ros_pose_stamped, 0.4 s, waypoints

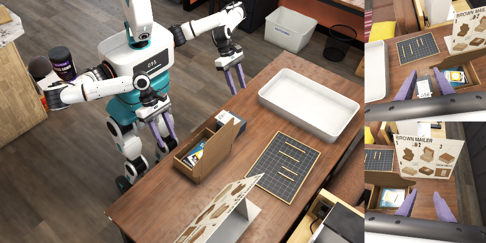R 494 -210 362, 50 0 -87, 0 -100 0, 50. L 494 210 362, 50 0 -87, 0 -100 0, 51. Base. Camera 1129 -709 1408, -48 44 -76, 68 74 0
right_pose: {position: {x: 0.4935, y: -0.2102, z: 0.3618}, orientation: {x: 0.966, y: 0.000, z: 0.258, w: 0.000}}
right_gripper: {position: 0.0501}
left_pose: {position: {x: 0.4938, y: 0.2099, z: 0.3619}, orientation: {x: 0.966, y: 0.000, z: 0.259, w: 0.001}}
left_gripper: {position: 0.0507}
base: {forward: 0.0000, left: 0.0000, turn_left: 0.000}

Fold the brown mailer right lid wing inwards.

right_pose: {position: {x: 0.5144, y: -0.2068, z: 0.3163}, orientation: {x: 0.968, y: -0.178, z: 0.146, w: -0.103}}
right_gripper: {position: 0.0531}
left_pose: {position: {x: 0.4979, y: 0.1853, z: 0.3461}, orientation: {x: 0.951, y: -0.229, z: 0.208, w: 0.015}}
